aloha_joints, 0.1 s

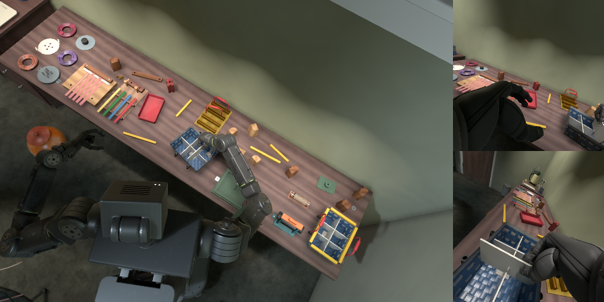R joints 31 28 -43 90 60 -60 -11, 509 -66 120, -14 16 -98, 67 74 3, 0, tips 12 30 104, 20 41 105, 5 42 105, -8 34 48, -18 34 44. L joints -36 47 33 121 92 -45 25, 400 330 262, 21 -79 -58, -97 -26 0, 46, tips 13 -10 104, 20 -69 105, 6 -68 105, -9 -33 56, -18 -33 50. Torso joints 845. Base. Camera 15 -140 1370, 37 -4 -93, 15 -98 10
[-0.627, 0.819, 0.572, 2.119, 1.611, -0.783, 0.435, 0.57, 0.013, -0.010, 0.104, 0.020, -0.069, 0.105, 0.006, -0.068, 0.105, -0.009, -0.033, 0.056, -0.018, -0.033, 0.050, 0.546, 0.494, -0.751, 1.579, 1.045, -1.051, -0.187, 0.00, 0.012, 0.030, 0.104, 0.020, 0.041, 0.105, 0.005, 0.042, 0.105, -0.008, 0.034, 0.048, -0.018, 0.034, 0.044, 0.845, 0.000, 0.000, 0.000]

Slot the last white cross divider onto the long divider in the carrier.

[-0.627, 0.818, 0.571, 2.118, 1.611, -0.782, 0.434, 0.57, 0.013, -0.010, 0.104, 0.020, -0.069, 0.105, 0.006, -0.068, 0.105, -0.009, -0.034, 0.055, -0.018, -0.033, 0.049, 0.524, 0.473, -0.762, 1.511, 1.044, -0.998, -0.243, 0.00, 0.015, 0.044, 0.099, 0.019, 0.038, 0.104, 0.005, 0.037, 0.103, -0.008, 0.034, 0.048, -0.018, 0.034, 0.044, 0.845, 0.000, 0.000, 0.000]
